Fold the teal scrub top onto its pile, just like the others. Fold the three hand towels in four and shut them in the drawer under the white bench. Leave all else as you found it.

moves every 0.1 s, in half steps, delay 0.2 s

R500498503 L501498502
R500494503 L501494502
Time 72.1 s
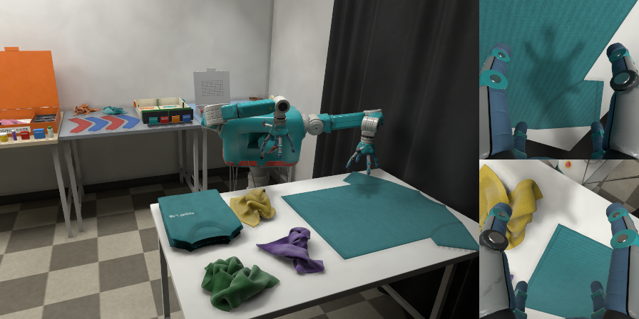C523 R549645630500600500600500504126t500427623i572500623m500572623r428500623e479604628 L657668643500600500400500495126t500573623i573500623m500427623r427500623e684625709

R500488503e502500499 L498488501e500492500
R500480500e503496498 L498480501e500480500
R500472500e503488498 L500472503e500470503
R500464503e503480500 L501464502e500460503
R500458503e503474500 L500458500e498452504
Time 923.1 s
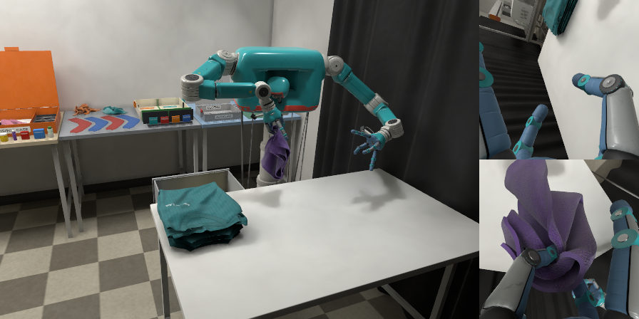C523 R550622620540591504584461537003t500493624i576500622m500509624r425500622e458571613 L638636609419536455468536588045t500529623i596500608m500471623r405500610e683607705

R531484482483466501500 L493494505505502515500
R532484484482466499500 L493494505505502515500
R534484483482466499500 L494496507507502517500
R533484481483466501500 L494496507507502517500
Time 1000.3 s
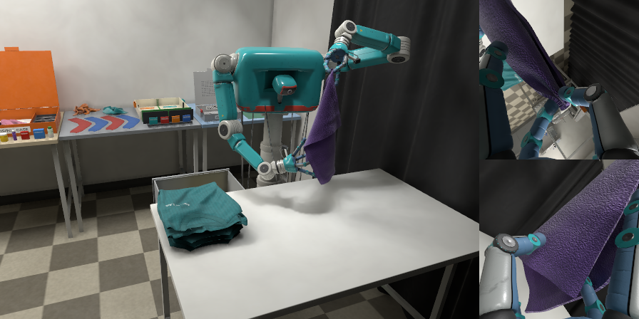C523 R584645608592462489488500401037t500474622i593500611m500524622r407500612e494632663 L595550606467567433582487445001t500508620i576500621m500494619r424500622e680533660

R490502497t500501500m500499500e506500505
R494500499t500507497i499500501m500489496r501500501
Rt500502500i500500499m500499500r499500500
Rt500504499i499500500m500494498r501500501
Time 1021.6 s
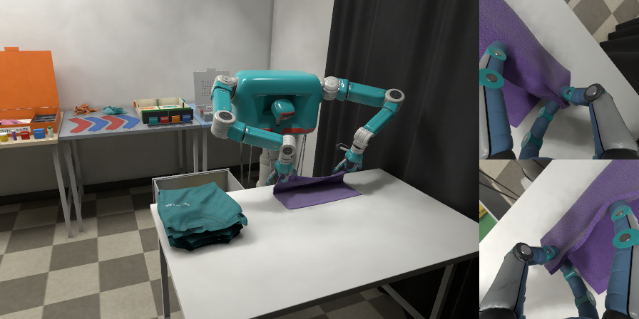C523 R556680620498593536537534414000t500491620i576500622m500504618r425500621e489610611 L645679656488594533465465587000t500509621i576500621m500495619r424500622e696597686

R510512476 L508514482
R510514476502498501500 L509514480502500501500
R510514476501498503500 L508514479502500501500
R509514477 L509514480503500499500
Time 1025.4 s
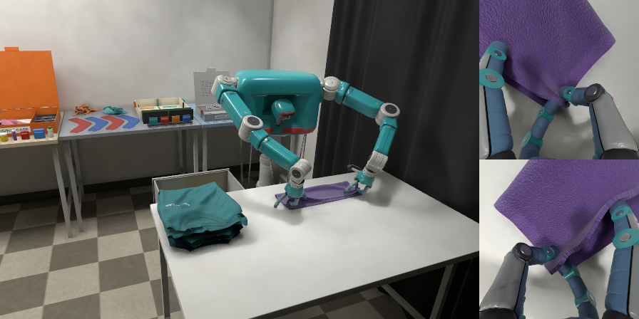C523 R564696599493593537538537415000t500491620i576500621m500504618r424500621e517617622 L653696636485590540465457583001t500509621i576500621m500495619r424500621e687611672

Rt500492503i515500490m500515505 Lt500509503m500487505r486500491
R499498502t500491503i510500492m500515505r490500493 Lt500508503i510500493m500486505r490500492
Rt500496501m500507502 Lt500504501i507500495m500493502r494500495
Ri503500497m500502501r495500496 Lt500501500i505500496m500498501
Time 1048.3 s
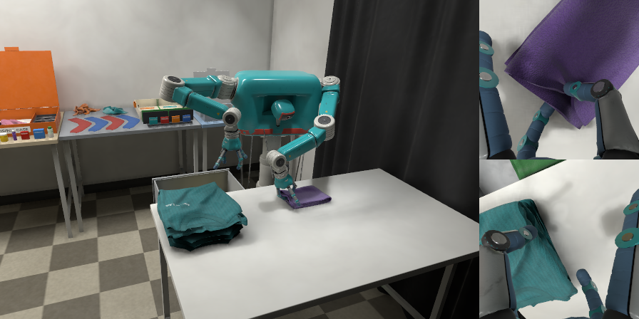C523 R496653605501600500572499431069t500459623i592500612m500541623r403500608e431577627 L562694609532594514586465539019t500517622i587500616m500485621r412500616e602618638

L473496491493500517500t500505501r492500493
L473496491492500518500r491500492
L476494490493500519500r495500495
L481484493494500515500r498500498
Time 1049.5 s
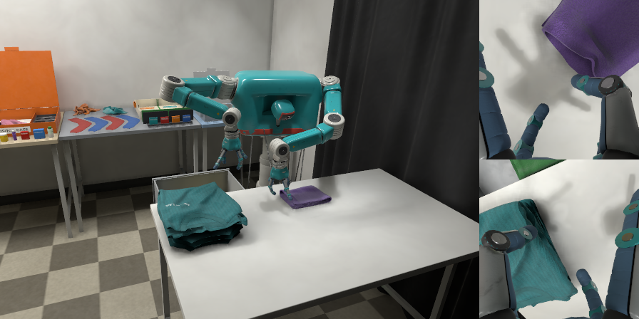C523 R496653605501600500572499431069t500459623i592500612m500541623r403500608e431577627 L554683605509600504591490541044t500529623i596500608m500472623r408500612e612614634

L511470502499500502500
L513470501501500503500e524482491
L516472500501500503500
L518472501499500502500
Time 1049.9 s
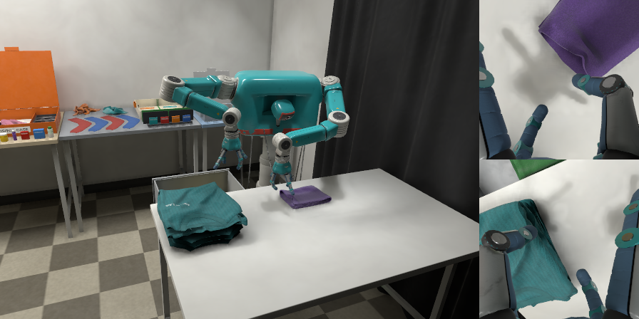C523 R496653605501600500572499431069t500459623i592500612m500541623r403500608e431577627 L556677605507600504591492541045t500529623i596500608m500471623r408500612e617611633

L518474501499500502500
L517478503499500502500
L517480503499500502500
L514484504
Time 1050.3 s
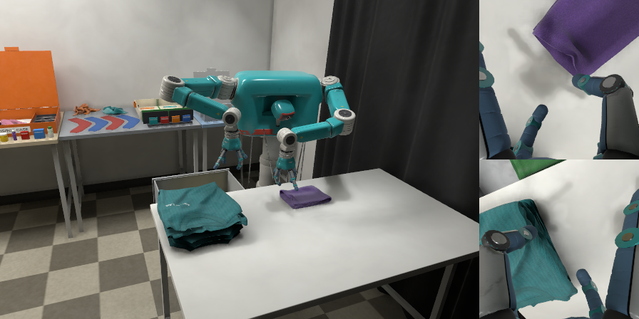C523 R496653605501600500572499431069t500459623i592500612m500541623r403500608e431577627 L560672605506600503591494541045t500529623i596500608m500471623r408500612e622609632

L508490502
L504494500
L502496501
hold
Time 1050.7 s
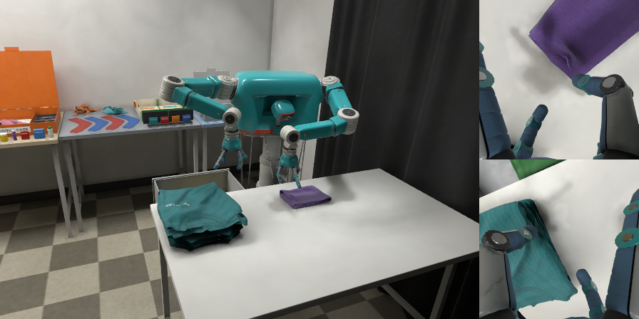C523 R496653605501600500572499431069t500459623i592500612m500541623r403500608e431577627 L562670605505600503591494541045t500529623i596500608m500471623r408500612e625608631

hold
R499496502 L499496502
R499490502e497500501 L499490502e501500503
R499476502e495498501 L499476502e500496507
R501462503e494492503 L499462502e499486509
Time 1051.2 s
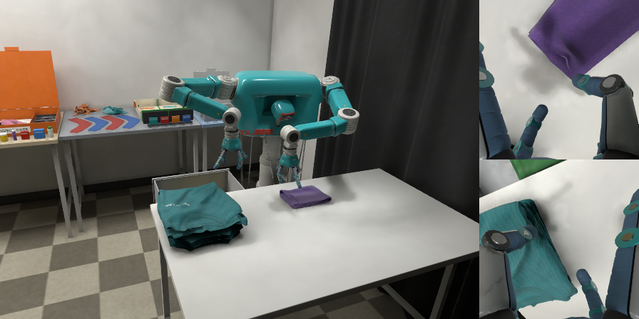C523 R496652605500600500572499431069t500459623i592500612m500541623r403500608e431577627 L562670605505600503591494541045t500529623i596500608m500471623r408500612e625608632

R501450503e494484503 L499450502e500476507
R500444500e495478504 L501444503e501472505
R500450500e496476502 L501450503e501470505
R501454503e496474502 L500454500e500468504
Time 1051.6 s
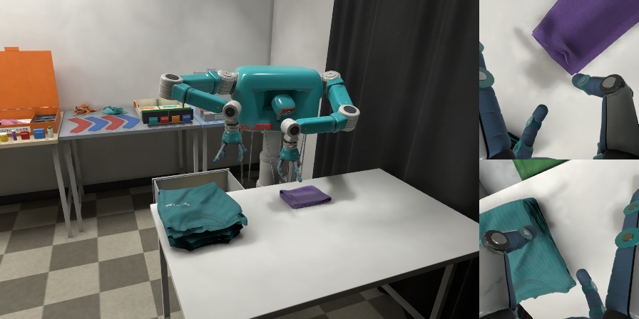C523 R496643605500600500572499431069t500459623i592500612m500541623r403500608e430573628 L562660605505600503591494541045t500529623i596500608m500471623r408500612e625603633

R501460503e499474502 L499460502e500470504
R499462502e499476502 L499462502e500472504
R499462502e499476502 L499460502e500472504
R501458503e499476502 L499458502e500472504
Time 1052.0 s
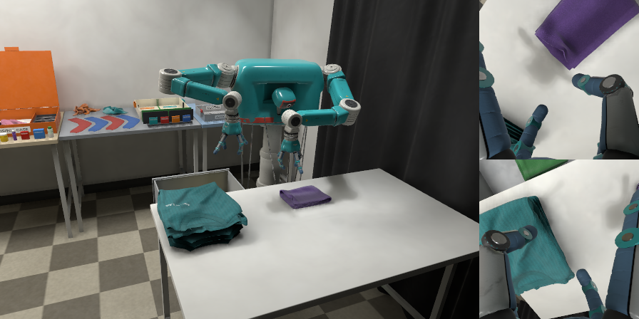C523 R496634605500600500572500431069t500459623i592500612m500541623r403500608e429568629 L562651605505600503591494541045t500529623i596500608m500471623r408500612e625596634

R501460503e499478502 L499460502e500474504
R501464503e499482502 L499464502e499476506
R500466500e499482502 L501468503e498478508
R499474502e499488502 L502474501e499482509
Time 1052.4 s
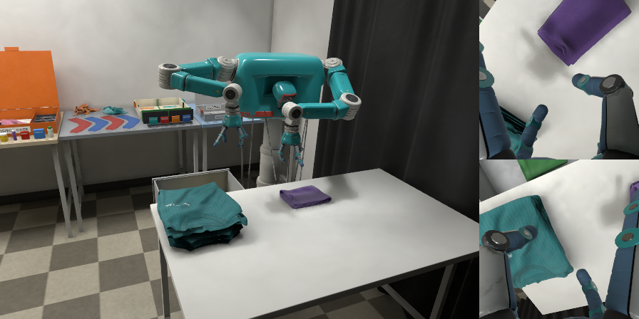C523 R496626605500600500572500431069t500459623i592500612m500541623r403500608e429563629 L562643605505600503591494541045t500529623i596500608m500471623r408500612e624591635

Re499502502 Le498494508
hold
hold
hold
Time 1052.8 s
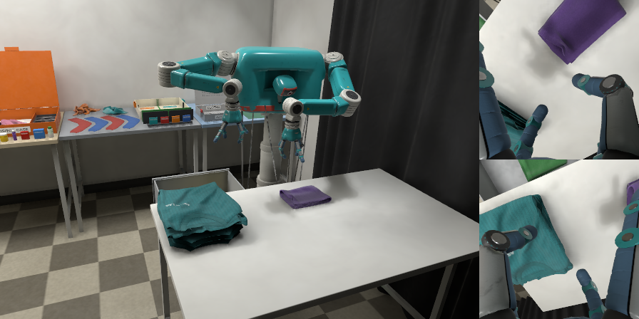C523 R496623605500600500572500431069t500459623i592500612m500541623r403500608e429562630 L562641605505600503591494541045t500529623i596500608m500471623r408500612e624589636

hold
R507500504500502500500t500504500m500496500 L508498507499500502500t500503500m500498500
R517508507498504499500t500504499m500494499 L517500510498500503500
R528518512498504499500t500513498i502500498m500482496r502500502 L530504513497500505500m500498500
R536524514498506499500t500504499i504500496m500495499r501500500 L538506518497500505500
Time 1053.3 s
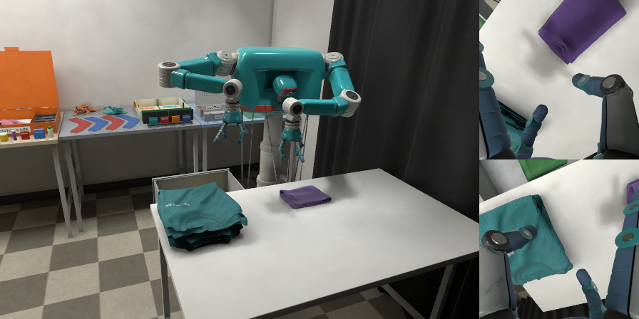C523 R497624605500600500571499430066t500460623i592500612m500540623r403500608e430563629 L563641605504600502591495541047t500530623i596500608m500470623r408500612e626590636

R544530516497508498500t500499501m500502501 L547508523497500505500
R549534519497508498500r499500499 L552510526498500508500
R551534520497508498500t500497501r498500498 L554512527498500508500
R552534519496510500500r498500498 L551512528498500508500
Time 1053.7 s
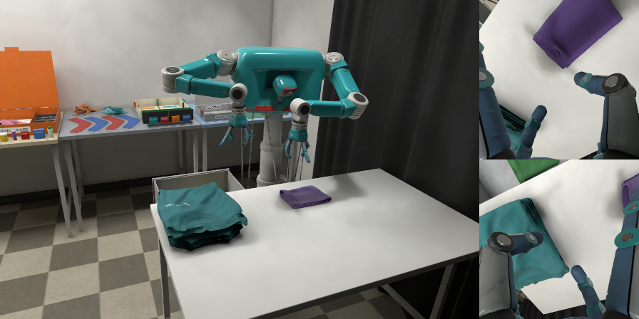C523 R505630608502600498568497427055t500465623i592500612m500533623r407500611e436570625 L571643609500600500591500541050t500532623i596500608m500469623r408500612e639593640

R552536519496510500500r497500497 L551512528496500507500
R552536519497508498500t500501500m500499500r497500497 L549512527496500507500t500504500m500495500
R552534519497508498500t500505499i503500497m500493499r497500498 L548512528497500505500t500505500
R553534520497508498500t500502500i504500496m500498500r497500497 L547514527499500506500
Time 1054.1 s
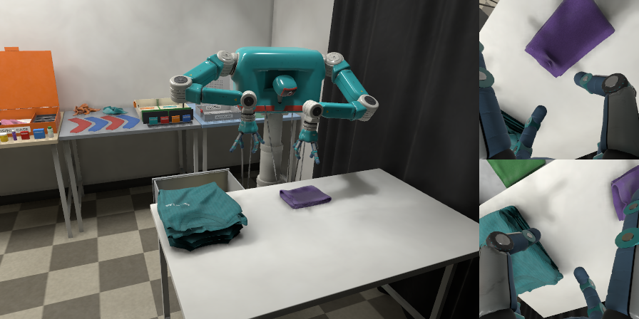C523 R518639612502600495562495422059t500463623i592500612m500536623r407500611e446579621 L584646615494600497591507541051t500533623i596500608m500468623r408500612e652596648

R553532520495508497500t500505499i503500497m500493498r498500498 L546514529
R551532520495508497500t500499500m500502500r498500498 L544514528499500502500
R551532520498506496500t500499500m500502500 L541512529499500502500
R553534520498506496500 L540512530499502502500
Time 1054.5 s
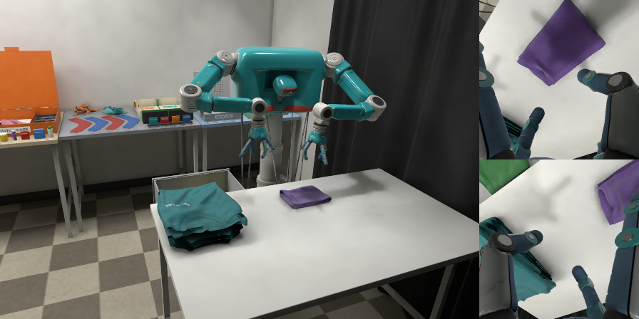C523 R528646615503600492558492419051t500467623i592500612m500531622r405500610e456588619 L592649621491600496591510541059t500537623i596500608m500464623r408500612e663598656

R554532518495508497500 L539514532499502502500
R553532520497508498500 L539516532
R552532521497506498500 L538514534499500502500
R552532519495506497500 L536514533
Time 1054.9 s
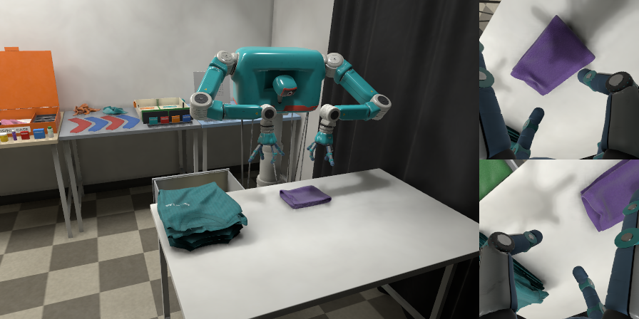C523 R541655620504599489553489416055t500466623i592500613m500534623r404500609e467596620 L602653628490599495591511540060t500537623i596500608m500464623r408500612e672598664

R552532519495506497500e552524507 L537516536499500502500
R552532519498506496500 L537516536498500503500
R552534519498506496500 L539516537
R552536519497508498500i505500496 L538516538501502503500t500504500m500495500
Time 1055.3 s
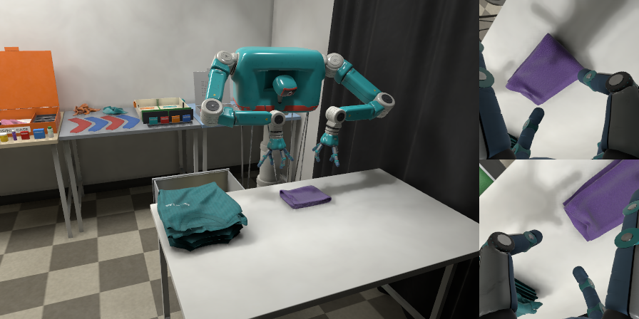C523 R552663623506599486549485414055t500466623i592500613m500534623r404500609e478601622 L610657635488599494591513540060t500537623i596500608m500464623r408500612e679597674

R550536518495506497500t500504499i504500496m500494499r501500501 L538518538t500505500
R550538518495506497500t500502500i504500496m500499500r499500500 L539520539499502502500
R548540517498506496500t500505499i502500498m500493499r501500501 L537520543499502502500
R548540517498504496500t500499501m500501501r500500499 L537520547499502502500
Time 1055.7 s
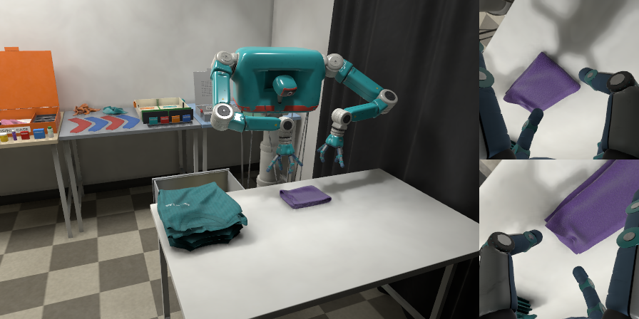C523 R562670626507598483545482412051t500467622i593500611m500532622r404500609e489608627 L618661642487599494591515539067t500540623i596500608m500460623r408500612e686595684

R546540516497504498500t500499501i502500498 L536522549499502502500
R545540517497504498500r498500498 L536522549498502503500
R540536514498504496500r498500498 L532520544
R533532510498504496500i502500498r498500498 L528518540499502502500
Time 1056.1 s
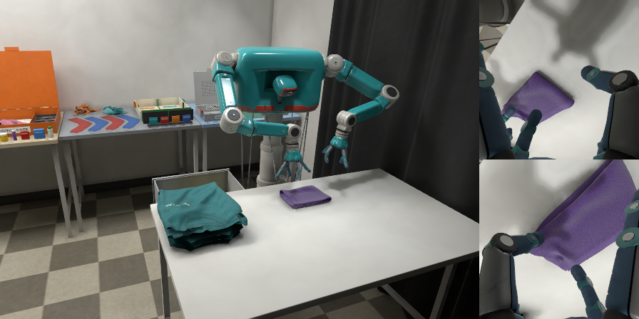C523 R573681630508598481540480411051t500468623i592500612m500532623r407500611e500612633 L626667653485599493591517537069t500542623i596500608m500459623r408500612e691591695

R523524509i502500498 L519514530
R517514507i502500498r498500498e522500510 L514508520
R510506503r498500498e514496504 L507502511
Ri504500497r498500498e504498500
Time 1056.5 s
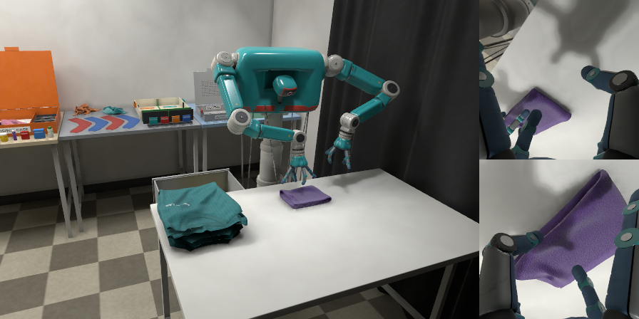C523 R579686632509598480539478410051t500467623i591500613m500532623r408500612e506614637 L631670659484598493592518536069t500542623i596500608m500459623r408500612e694588702

Rr496500496
hold
Ri503500497
Ri503500497
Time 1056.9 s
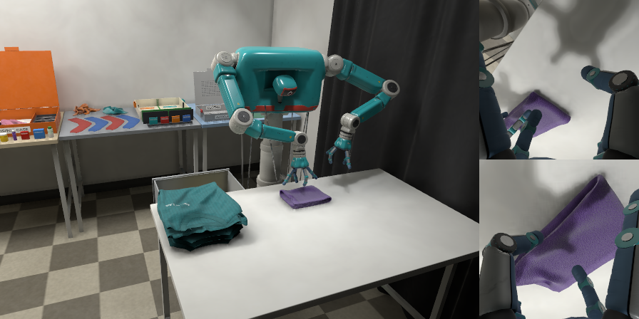C523 R580687632509598480539478410051t500467623i593500612m500532623r408500613e506614637 L631670660484598493592518536069t500542623i596500608m500459623r408500612e694588702

R500502500i503500497
R502512501i502500498
R501520503
R501522503
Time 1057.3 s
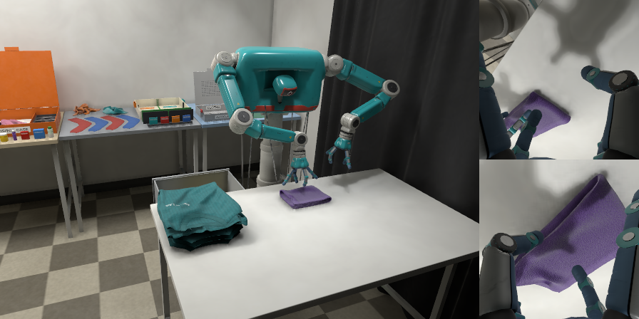C523 R580688632509598480538478410051t500467623i593500611m500532623r408500612e507614638 L631670660484598493592518536069t500542623i596500608m500459623r408500612e694588702

R501520503i502500498
R500520500i502500498
R500518500i502500498
R500516500i502500498
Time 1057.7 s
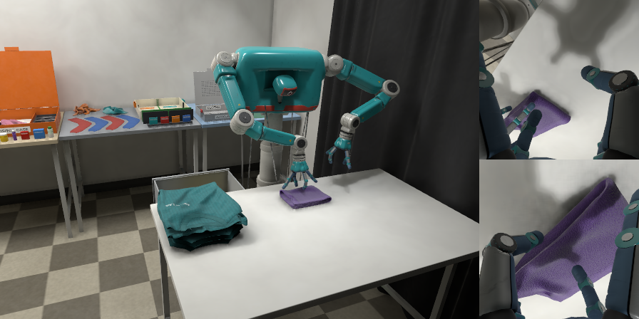C523 R580694632509598480539478410051t500467623i591500613m500532623r408500612e508615640 L631670660484598493592518536069t500542623i596500608m500459623r408500612e694588702

R499514502
R501512503
R499508502i504500497
R500504500
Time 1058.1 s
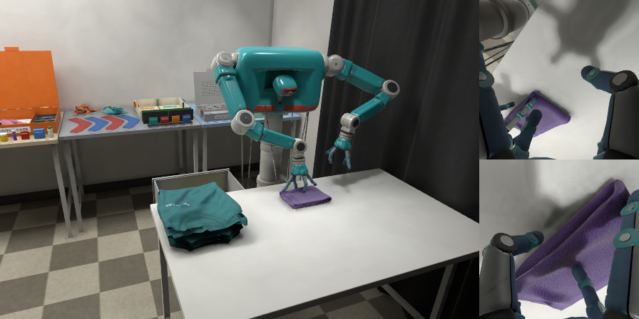C523 R580697632509598480539478410051t500467623i590500614m500532623r408500612e509616642 L631670660484598493592518536069t500542623i596500608m500459623r408500612e694588702

R500502500
R500500500500502500500i503500497
R500498500498502499500t500503499i503500497m500496499
R500498500497500498500t500507498i501500499m500490497r498500498
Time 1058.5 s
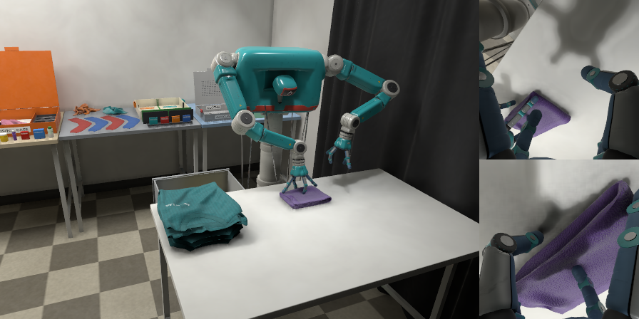C523 R580698632509598480538478410051t500467623i593500611m500532623r408500612e509617643 L631670660484598493592518536069t500542623i596500608m500459623r408500612e694588702

R500498500494500499500t500503499i504500497m500496499r496500497
R501496498492500498500t500509497i502500498m500488496r498500498
R501496498493500496500t500499501i504500497m500500501r496500496
R501498498495500497500t500506499i501500499m500491498r498500498
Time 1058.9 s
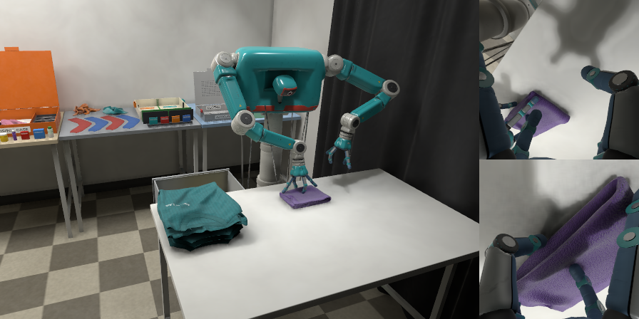C523 R580698632510597476538474411040t500473622i594500610m500526622r407500612e509617643 L631670660484598493592518536069t500542623i596500608m500459623r408500612e694588702

R500498500495500497500t500513495i497500503m500481492r500500499
R501498498492500498500t500522489i494500505m500471483r503500502
R499498497492500498500t500519490i494500505m500475485r504500503
R500498500495500497500t500509497i494500505m500488495r504500503
